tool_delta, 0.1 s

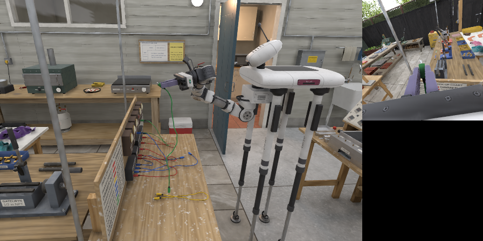R -77 222 966, -92 17 -36, -36 3 93, 12. Base. Camera 889, 0 37 93, 100 -1 0

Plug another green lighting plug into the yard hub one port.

R500500500500500500488 B500500500
